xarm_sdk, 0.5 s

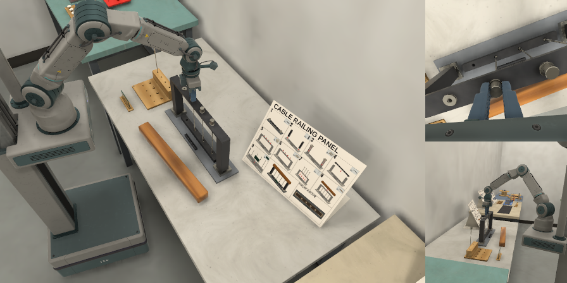R 591 -66 242, 0 0 -100, -3 -100 0, 16. Base. Camera 350 -1079 1220, 19 60 -77, 95 -31 0
arm.set_servo_cartesian([591.4, -65.7, 241.7, 180.0, 0.1, -1.8])
arm.set_gripper_position(127)
base.move(0.0, 0.0, 0.0)

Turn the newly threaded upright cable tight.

arm.set_servo_cartesian([590.8, -64.4, 242.6, 180.0, 0.1, -53.8])
arm.set_gripper_position(56)
